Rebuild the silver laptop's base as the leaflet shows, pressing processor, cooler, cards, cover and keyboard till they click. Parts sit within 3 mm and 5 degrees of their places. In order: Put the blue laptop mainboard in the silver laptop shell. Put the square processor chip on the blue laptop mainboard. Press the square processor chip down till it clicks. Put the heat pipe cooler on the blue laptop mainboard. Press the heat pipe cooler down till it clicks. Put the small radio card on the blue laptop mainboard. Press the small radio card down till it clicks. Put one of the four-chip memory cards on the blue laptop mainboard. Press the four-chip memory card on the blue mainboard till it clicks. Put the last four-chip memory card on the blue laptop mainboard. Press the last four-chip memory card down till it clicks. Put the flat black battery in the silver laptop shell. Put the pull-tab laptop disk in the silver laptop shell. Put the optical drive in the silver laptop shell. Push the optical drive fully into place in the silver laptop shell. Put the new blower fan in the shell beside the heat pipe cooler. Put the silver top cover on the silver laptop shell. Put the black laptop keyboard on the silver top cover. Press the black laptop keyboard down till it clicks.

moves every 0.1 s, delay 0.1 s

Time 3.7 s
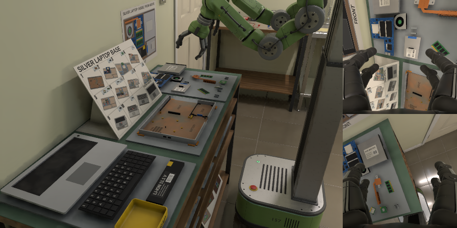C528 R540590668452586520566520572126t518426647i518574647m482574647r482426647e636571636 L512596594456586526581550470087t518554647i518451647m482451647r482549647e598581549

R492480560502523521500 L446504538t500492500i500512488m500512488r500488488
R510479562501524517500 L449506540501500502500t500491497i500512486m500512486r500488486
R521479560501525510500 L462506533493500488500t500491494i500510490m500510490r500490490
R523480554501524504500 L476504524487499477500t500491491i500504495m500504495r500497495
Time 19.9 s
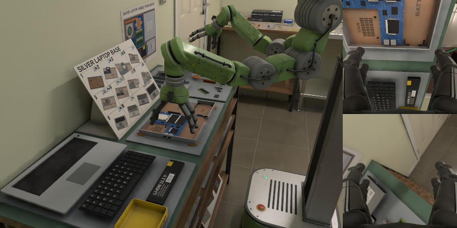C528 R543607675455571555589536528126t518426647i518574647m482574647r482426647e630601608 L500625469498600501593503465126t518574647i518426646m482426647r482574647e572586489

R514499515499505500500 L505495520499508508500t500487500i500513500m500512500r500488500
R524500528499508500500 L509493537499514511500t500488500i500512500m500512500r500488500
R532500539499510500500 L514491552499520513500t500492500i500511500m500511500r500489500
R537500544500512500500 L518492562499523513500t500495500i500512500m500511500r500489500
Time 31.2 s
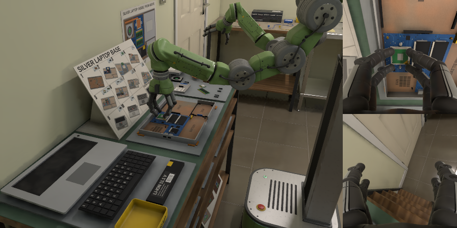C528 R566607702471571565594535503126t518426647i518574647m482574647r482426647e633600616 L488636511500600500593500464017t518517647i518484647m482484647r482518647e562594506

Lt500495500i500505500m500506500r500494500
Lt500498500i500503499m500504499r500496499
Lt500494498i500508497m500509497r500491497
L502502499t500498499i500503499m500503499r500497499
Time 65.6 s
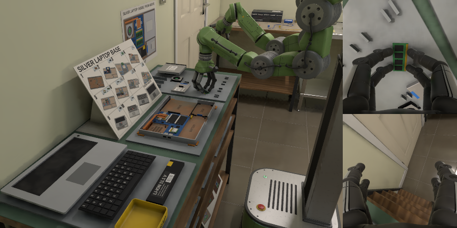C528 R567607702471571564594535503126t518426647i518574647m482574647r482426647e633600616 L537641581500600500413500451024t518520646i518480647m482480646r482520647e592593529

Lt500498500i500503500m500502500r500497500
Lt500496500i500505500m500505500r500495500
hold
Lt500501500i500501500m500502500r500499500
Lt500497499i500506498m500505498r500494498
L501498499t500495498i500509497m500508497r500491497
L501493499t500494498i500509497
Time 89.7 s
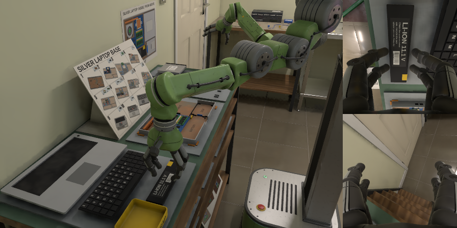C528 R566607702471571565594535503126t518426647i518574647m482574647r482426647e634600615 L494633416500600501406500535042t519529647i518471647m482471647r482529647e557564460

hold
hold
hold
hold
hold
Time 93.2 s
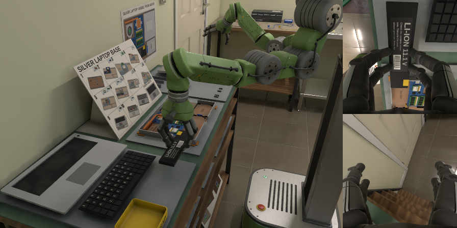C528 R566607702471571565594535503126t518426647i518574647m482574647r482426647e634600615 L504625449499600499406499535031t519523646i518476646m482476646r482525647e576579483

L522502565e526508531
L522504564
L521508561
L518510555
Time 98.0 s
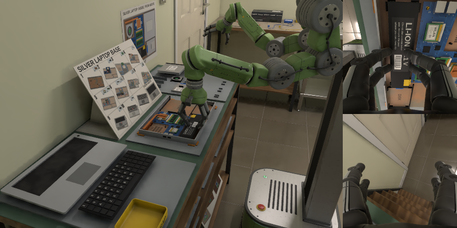C528 R567607702471571565594535503126t518426647i518574647m482574647r482426647e633600616 L518637492500600500406500535021t519514644i518478646m482478646r482527647e593591500

Lt500512502i500494500m500495500r500501499
Lm500495500r500502500
Lt500505501
hold
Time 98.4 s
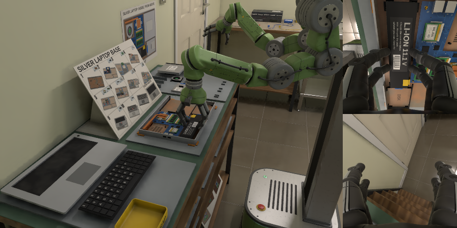C528 R566607702471571565594535503126t518426647i518574647m482574647r482426647e633600616 L518637492500600500406500535038t519527646i518473646m482473646r482527646e593591500

hold
L501495500
L501488500
L501484500
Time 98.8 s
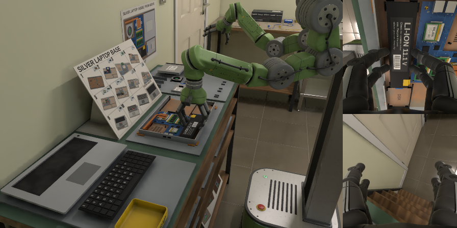C528 R566607702471571565594535503126t518426647i518574647m482574647r482426647e633600616 L518636492500600500406500535041t519528647i518472646m482472646r482528646e593590500

L501485500
L501490499
hold
hold
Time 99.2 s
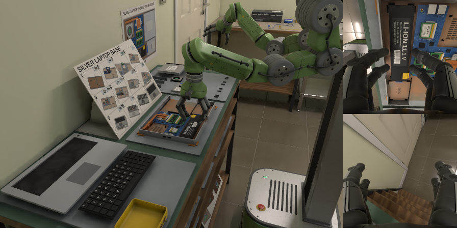C528 R566607702471571565594535503126t518426647i518574647m482574647r482426647e633600616 L518631492500600500406500535041t519528647i518472646m482472646r482528646e592588500

hold
L501499500
L499498502500501501500t500503500i500496500m500497500r500504500
L492496509501505507500t500509500i500491500m500491500r500510500
L484494519501510514500t500514500i500486500m500486500r500515500
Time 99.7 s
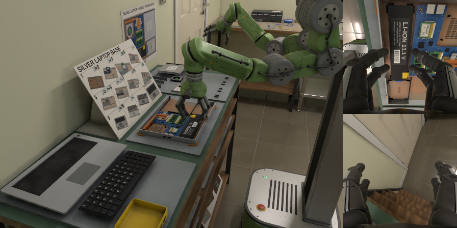C528 R566607702471571565594535503126t518426647i518574647m482574647r482426647e633600616 L516630494496600501407496538047t519531647i518469646m482469646r482531646e593588500

L478492531501516520500t500517500i500483500m500482500r500518500
L475490543500521524500t500517500i500482500m500482500r500518500
L478490554499526524500
L483491561497529522500m500493500
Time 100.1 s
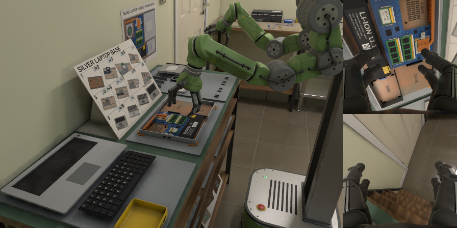C528 R566607702471571565594535503126t518426647i518574647m482574647r482426647e633600616 L506627511467594506427471562086t519551647i518449647m482449646r482551647e598596504

L490493565495530518500
L495496568493531514500
L500498570491531510500
L504500570490531506500
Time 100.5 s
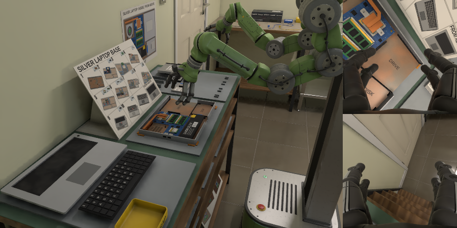C528 R566607702471571565594535503126t518426647i518574647m482574647r482426647e633600616 L502625539453587514468468589090t519553647i518447646m482447647r482553647e599600509

L508502570489531501500
L510505569488530496500
L511508567486529490500
L511510563485528485500
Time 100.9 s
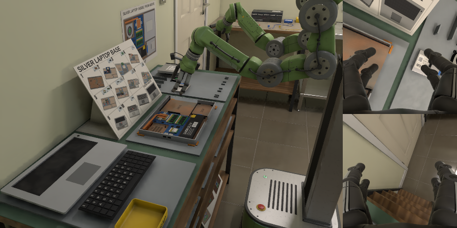C528 R567607702471571565594535503126t518426647i518574647m482574647r482426647e633600616 L506628568465592515508486599090t519553647i518447646m482447647r482553647e590594521

L509511555486524481500
L507511544487519480500
L505508530490513482500
L504505518493508487500
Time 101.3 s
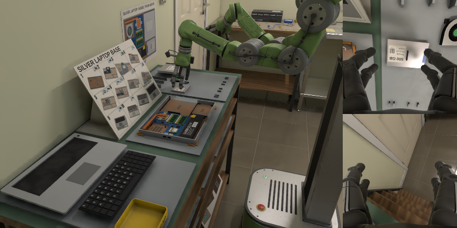C528 R566607703471571564594535503126t518426647i518574647m482574647r482426647e633600616 L509633587494600502534500594090t519553647i518447646m482447647r482553647e574578538

L503502507497504493500
hold
hold
hold
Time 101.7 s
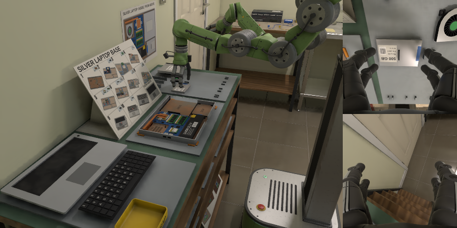C528 R567607702471571564593535503126t518426647i518574647m482574647r482426647e633600616 L510634589501600500537500593090t519553647i518447646m482447647r482553647e571575542

hold
L500499499
L500499498
L500499497
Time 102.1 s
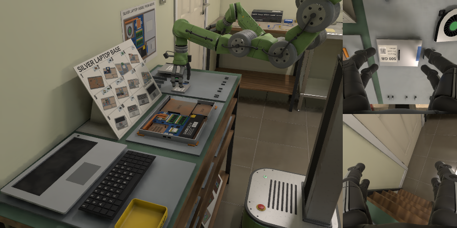C528 R566607703471571564594535503126t518426647i518574647m482574647r482426647e633600616 L510634589500600500537500593090t519553647i518447646m482447647r482553647e571575541

hold
hold
hold
L501507499
L501513499
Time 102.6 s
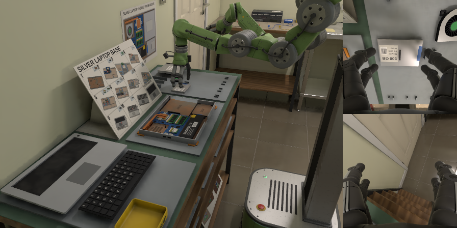C528 R567607702471571564594535503126t518426647i518574647m482574647r482426647e633600616 L510634589500600500537500593090t519553647i518447646m482447647r482553647e571575541

L501514499
L500510499
L500506498
L501502498
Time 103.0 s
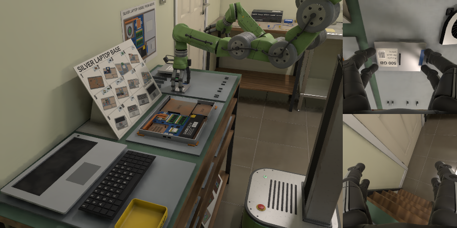C528 R566607702471571564594535503126t518426647i518574647m482574647r482426647e633600616 L510639589500600500537500593091t519553647i518447646m482447646r482553647e570577541

hold
Lt500495500i500504500m500503500r500497500
Lt500493500i500509500m500509500r500491500
Li500511500m500511500r500488500
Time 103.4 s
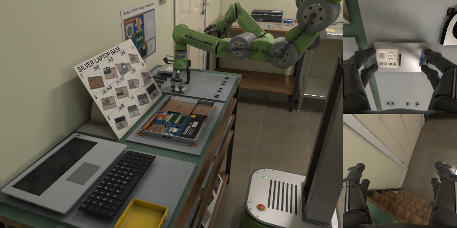C528 R567607702471571564594535503126t518426647i518574647m482574647r482426647e633600616 L510639589500600500537500593088t518552647i518448646m482448646r482552646e571577541

Lt500491500i500506500m500506500r500494500
Lt500493500i500501500m500506500r500499500
Lt500499500i500510500m500510500r500490500
Lt500493500i500520499m500519499r500481499
Lt500487499i500528497m500528497r500472497
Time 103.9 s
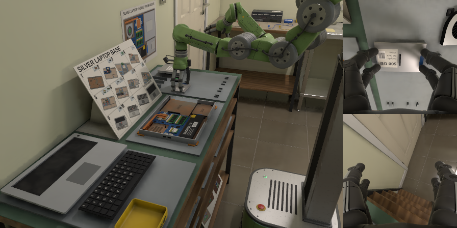C528 R567607702471571564594535503126t518426647i518574647m482574647r482426647e633600616 L509639589500600500537500593078t518547647i518453646m482453646r482549646e571577541

hold
L501499499
L502495499
L501488499
L501484499
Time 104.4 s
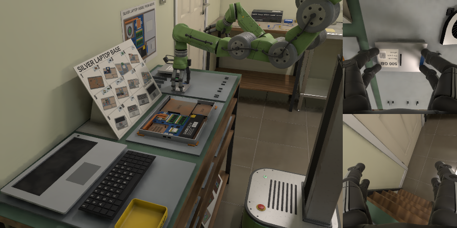C528 R566607703471571564594535503126t518426647i518574647m482574647r482426647e633600616 L510637589501600500537500593078t518547647i518453646m482453647r482549647e571577541

L501487499
hold
hold
L500499499
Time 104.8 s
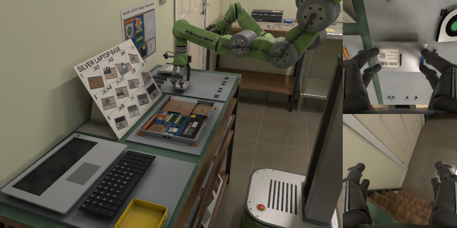C528 R567607702471571564594535503126t518426647i518574647m482574647r482426647e633600616 L510634589500600500537500593078t518547647i518453646m482454647r482549647e571575541

L500498498500498500500
L502495494500492500500
L504493490500484500500
L506490484500475501500
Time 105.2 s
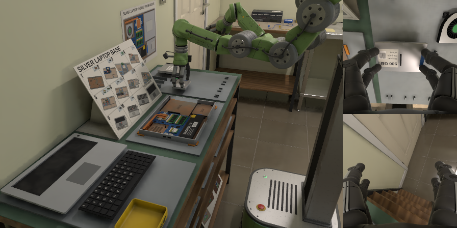C528 R566607703471571564594535503126t518426647i518574647m482574647r482426647e633600616 L510633587500600500526500597078t518547647i518453646m482454647r482549647e571576540

L508489480500468500500
L508490478500464500500
L508492477500464500500
L509493477500464499500
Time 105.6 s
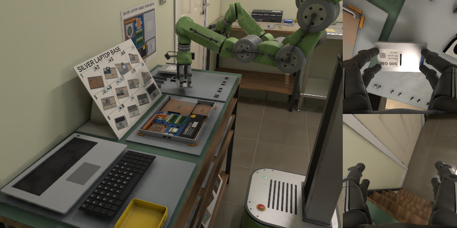C528 R567607702471571564594535503126t518426647i518574647m482574647r482426647e633600616 L513629579499600501477499597078t518547647i518453646m482454647r482550647e576580534

L509493477499463499500
L509494476499463499500
L509496476500463499500
L509497475500463500500
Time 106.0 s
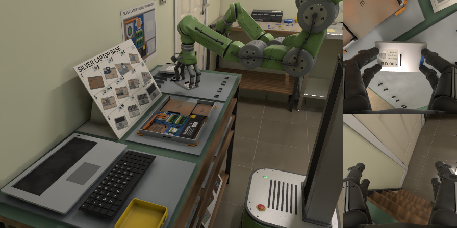C528 R566607702471571564594535503126t518426647i518574647m482574647r482426647e633600616 L517627569500600501430499572078t518547647i518454646m482454647r482550647e580584528

L509497475499464500500
L509497475499464499500
L509499476499463499500
L509500475500463499500
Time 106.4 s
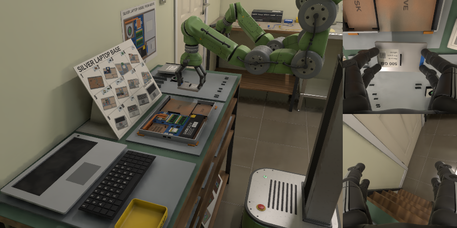C528 R566607702471571564594535503126t518426647i518574647m482574647r482426647e633600616 L520626559499600500403499526078t518547647i518454646m482454647r482550647e585587523

L509500474500463499500
L509501474499463499500
L510502475499463499500
L510502474499464500500
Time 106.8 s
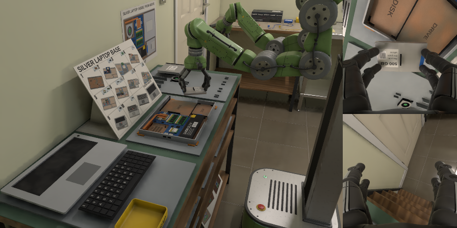C528 R566607702471571564594535503126t518426647i518574647m482574647r482426647e633600616 L524626549500600500404500473078t518547647i518454646m482454647r482550647e589591517

L510503474500464500500
L509505473500463499500
L510506473500463499500
L510508473499465499500
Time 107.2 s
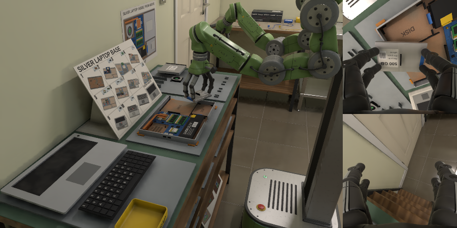C528 R566607702471571564594535503126t518426647i518574647m482574647r482426647e633600616 L528628538500600500431500427078t518547647i518454646m482454647r482550647e595594512

L509509475499468499500
L507508480499475500500
L506507486500483500500
L504504492500491500500
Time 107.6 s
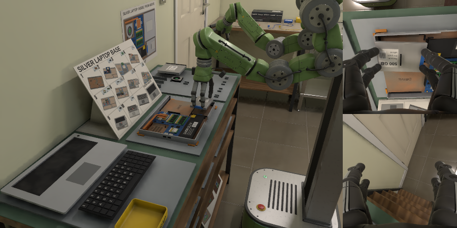C528 R566607702471571564594535503126t518426647i518574647m482574647r482426647e633600616 L531632529500600500463500407078t518547647i518454646m482454647r482550647e600597509

hold
hold
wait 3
L501500500
hold
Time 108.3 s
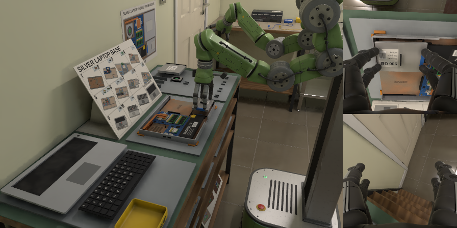C528 R566607702471571564594535503126t518426647i518574647m482574647r482426647e633600616 L531632529500600500466500406078t518547647i518454646m482454647r482550647e600597508

hold
hold
L501504500
L501509500500501500500
L501510500e500504500
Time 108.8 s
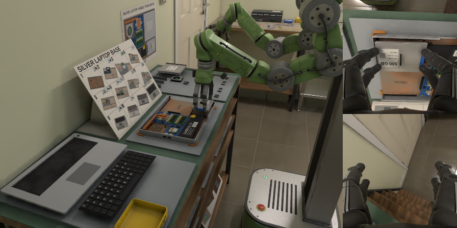C528 R566607702471571564594535503126t518426647i518574647m482574647r482426647e633600616 L531634529500600500465500406078t518547647i518454646m482454647r482550647e600599508

L501507500e501501500
L501507499e501502499
L501506499e500503499
L501504499e500501500
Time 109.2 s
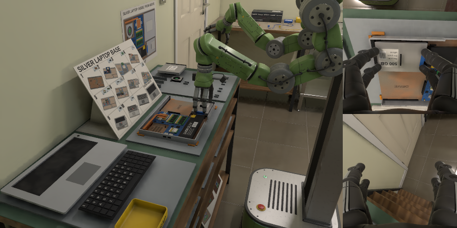C528 R566607702471571564594535503126t518426647i518574647m482574647r482426647e633600616 L531637529500600500465500406078t518547647i518454646m482454647r482550647e601600508

L501501500e499500500
Le499500500
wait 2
L501499500
hold
Lt500490499i500519498m500519498r500478498
Lt500497500i500506500m500506500r500490500
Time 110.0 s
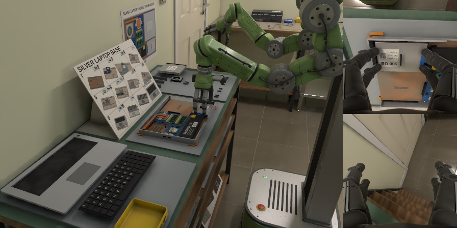C528 R566607702471571565594535503126t518426647i518574647m482574647r482426647e633600616 L531638529500600500465500406078t518548647i518454646m482454647r482550647e601600508

Lt500502500i500497500m500497500r500499500
Lt500503500i500496500m500496500r500500501
Li500495500m500495500r500500501
Li500495500m500495500r500500499
Li500494500m500494500r500500499
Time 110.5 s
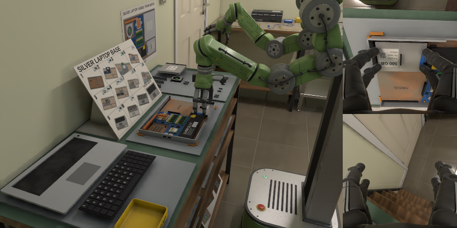C528 R566607702471571565594535503126t518426647i518574647m482574647r482426647e633600616 L531638529500600500465500406082t518550647i518453647m482453647r482550647e601600508

L501498500
L501493500i500494500m500493499
L502487501i500494499
L501485501
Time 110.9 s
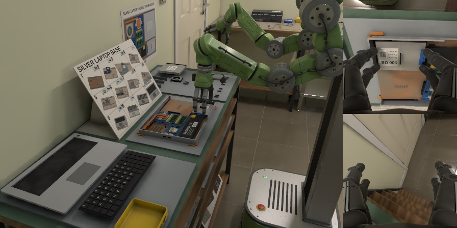C528 R566607702471571565594535503126t518426647i518574647m482574647r482426647e633600616 L531635529500600500465500406086t518550647i518448647m482448646r482550646e601598508

L501487500i500501500m500501500
L501492499m500503500
Li500503500
Li500502500
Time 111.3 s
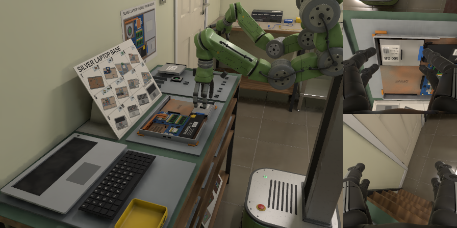C528 R566607702471571564594535503126t518426647i518574647m482574647r482426647e633600616 L532631529500600500465500406086t518550647i518449646m482449646r482550646e601595508

L500499499
hold
Rt500495498i500505498m500505498r500495498
Rt500486492i500514493m500514493r500485493e500501500 Le502493500
Rt500478485i500523486m500523486r500477486
Rt500478483i500524484m500524484r500477484
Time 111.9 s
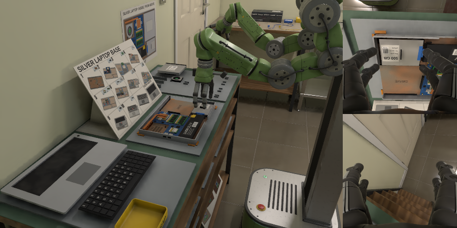C528 R566607702471571565593535503126t518417642i518581643m482581643r482418643e633600616 L531631529500600500465500406085t518550647i518450646m482449646r482550646e601593508

Rt500485487r500484487
hold
Rt500498498r500496497
hold
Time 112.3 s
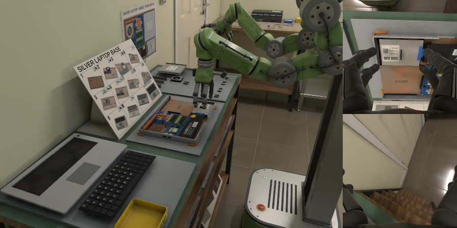C528 R566607702471571565594535503126t518399627i518602629m482602629r482399629e633600616 L531631529500600500465500406085t518550647i518450646m482449646r482550646e601593508

R500499498500499500500t500503502i500497501m500497501r500504502 L499498499500500501500
R493501493501494502500t500509507i500491505m500491505r500512507 L491492495500500505500
R484503486502488503500t500512510i500488508m500488508r500513508 L481484490501500510500e497500498
R473505477503482502500t500512509i500487508m500487508r500513508 L470476482501500516500e498500497
R463506469505477501500t500511509i500488508m500488508r500512508 L463471475500500520500
